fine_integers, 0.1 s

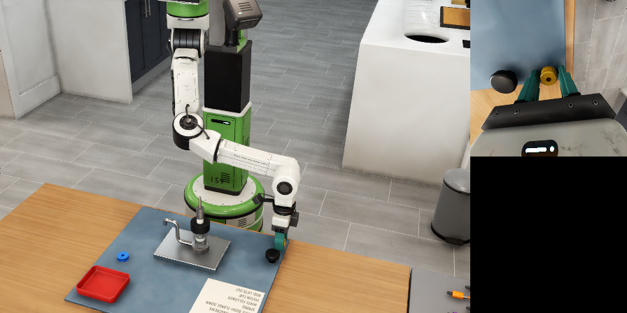R 692 454 23, 0 0 -100, -100 -4 0, 39. Base. Camera 1951 704 1078, -82 -27 -51, -32 95 2
69182,45446,2261,22589,-21806,-1,3934,0,0,0

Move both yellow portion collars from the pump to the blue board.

69133,45443,2337,22601,-21809,-19,4382,-3,6,1
